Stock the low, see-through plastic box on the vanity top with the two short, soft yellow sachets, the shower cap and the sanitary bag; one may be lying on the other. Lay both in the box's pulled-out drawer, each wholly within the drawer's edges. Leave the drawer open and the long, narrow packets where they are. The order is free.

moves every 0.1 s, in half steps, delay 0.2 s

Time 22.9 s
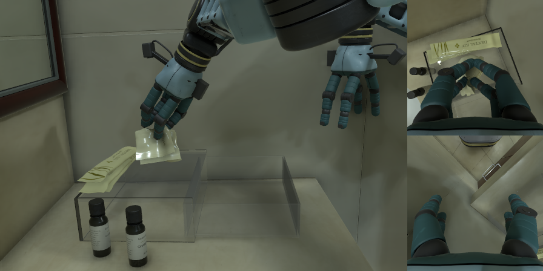C515 R570542441500600500427500432111t519434631i519566631m481566631r481434631e642513440 L476541430450584522541500591000t519504632i519493633m481481630r481498628e526490344

L552500497498498493500
L582502495496496488500
L600504493493496485500
L611504492492494480500
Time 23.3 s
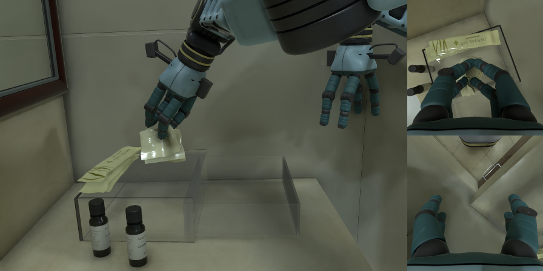C515 R570542441500600500427500432111t519434631i519566631m481566631r481434631e642513440 L481541430452585521540499592000t519504632i519493633m481481630r481498628e526492343

L615506492490494480500
L613512493490494480500
L606524493492494480500
L585544494493496483500
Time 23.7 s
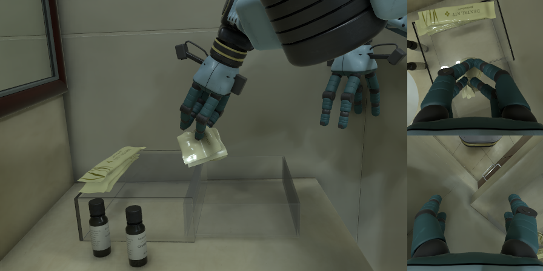C515 R570542441500600500427500432111t519434631i519566631m481566631r481434631e642513440 L499542429461590516537499593000t519504632i519493633m481481630r481498628e528494343

L561566496494496487500
L537582496495498490500
L524588498496498492500
L514582496498498493500
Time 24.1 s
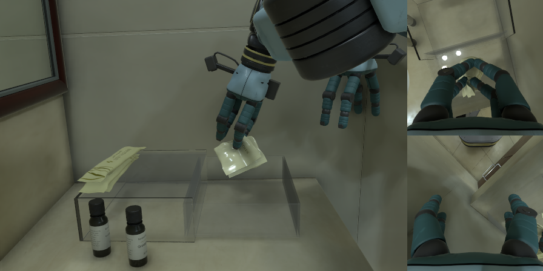C515 R570542441500600500427500432111t519434631i519566631m481566631r481434631e642513440 L513550428469594512535500594000t519504632i519493633m481481630r481498628e531499345

L511572498
L507558498m500508497
L505546498
L504538499500500500500
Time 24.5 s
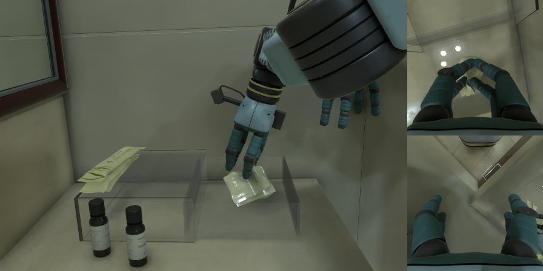C515 R570542441500600500427500432111t519434631i519566631m481566631r481434631e642513440 L515564428472595510534500594000t519504632i519493633m481481630r481498628e534503346

L503532499
L503522499
hold
hold
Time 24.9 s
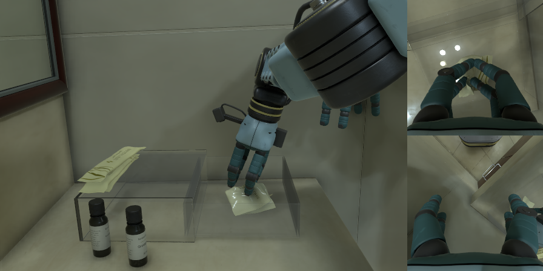C515 R570542441500600500427500432111t519434631i519566631m481566631r481434631e642513440 L516570428472596510534500594000t519504632i519493633m481481630r481498628e535504347

hold
hold
hold
L501496498t500490495i500517492m500506498r500496498
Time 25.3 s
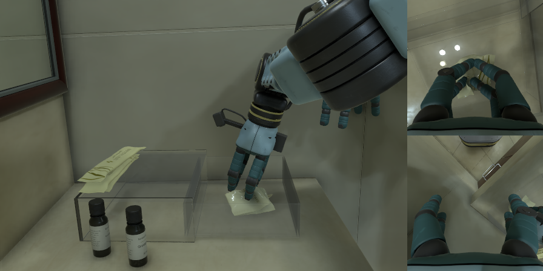C515 R570542441500600500427500432111t519434631i519566631m481566631r481434631e642513440 L516572428472596510534500594000t519504632i519493633m481481630r481498628e536505347

L501494498t500510503i500496501m500491503r500516506
L501490498t500541504i500461503m500467504r500549508
L503486499t500556500i500442498m500458502r500566503
L503468499t500551496i500446497m500460499r500556498
L501446498t500530494i500466494
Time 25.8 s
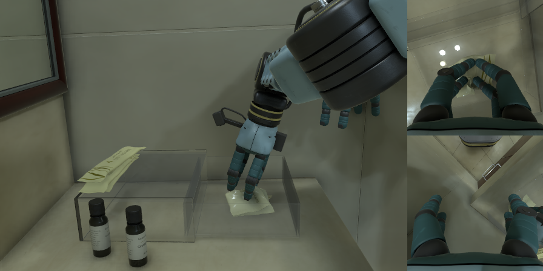C515 R570542441500600500427500432111t519434631i519566631m481566631r481434631e642513440 L516571428472596510534500594029t519525637i519479636m481466634r481521636e535504347

L501420498
L501402498e482474498
L500390500e482470502
L501392498498500499500e483470505
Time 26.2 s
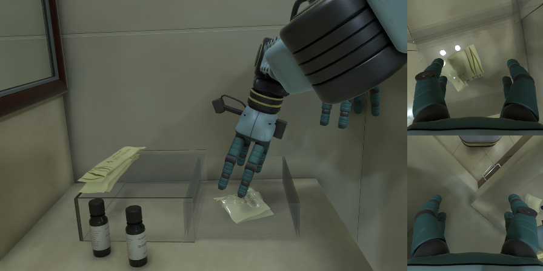C515 R570542441500600500427500432111t519434631i519566631m481566631r481434631e642513440 L516562428472595510534500594112t519565632i519436632m481435632r481565632e532501346

L501406498
L501428498
L501456498
hold
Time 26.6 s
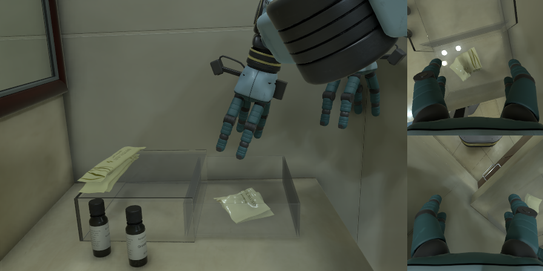C515 R570542441500600500427500432111t519434631i519566631m481566631r481434631e642513440 L515544428472596510534500594112t519566631i519435631m481434631r481566631e529496346

hold
hold
hold
hold
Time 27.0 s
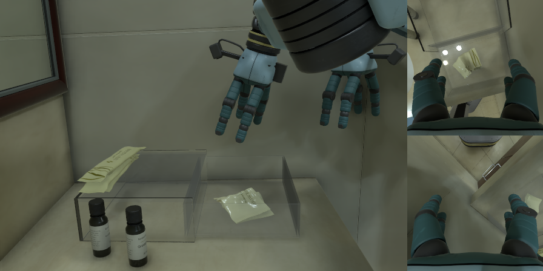C515 R570542441500600500427500432111t519434631i519566631m481566631r481434631e642513440 L515541428472596510534500594112t519566631i519435631m481434631r481566631e529495346

hold
hold
hold
hold
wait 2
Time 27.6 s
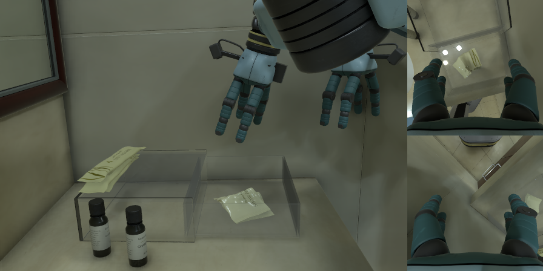C515 R570542441500600500427500432111t519434631i519566631m481566631r481434631e642513440 L515541428472596510534500594112t519566631i519435631m481434631r481566631e529495346

hold
hold
hold
hold
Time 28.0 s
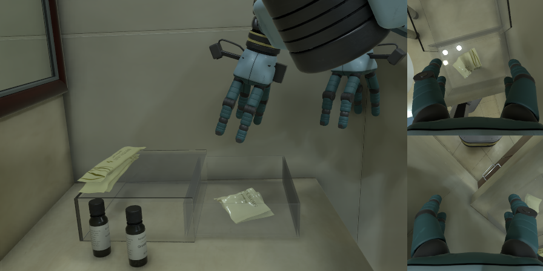C515 R570542441500600500427500432111t519434631i519566631m481566631r481434631e642513440 L515541428472596510534500594112t519566631i519435631m481434631r481566631e529495346

hold
hold
hold
hold
